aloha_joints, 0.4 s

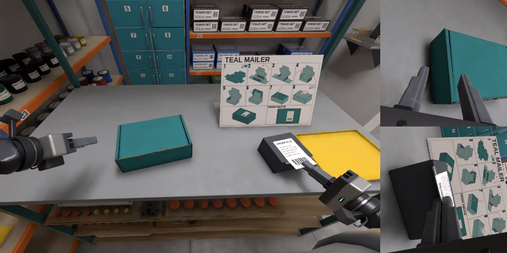R joints 19 96 -104 110 81 76 -101, 267 -433 80, 97 19 -13, 13 0 99, 0. L joints 52 72 -67 124 54 -38 55, 468 199 154, 63 -44 -64, -25 -89 37, 40. Torso joints 474. Base. Head -15 45. Camera 118 -20 500, 68 -18 -71, -26 -97 0
[0.906, 1.257, -1.164, 2.170, 0.940, -0.662, 0.954, 0.36, 0.328, 1.684, -1.819, 1.916, 1.405, 1.318, -1.764, 0.00, 0.474, 0.000, 0.000, 0.000, -0.260, 0.784]

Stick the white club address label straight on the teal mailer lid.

[1.196, 0.841, -1.160, 1.894, 1.246, -1.286, 1.061, 0.36, 0.333, 1.834, -1.776, 2.046, 1.386, 1.255, -1.732, 0.00, 0.474, 0.000, 0.000, 0.000, -0.259, 0.784]
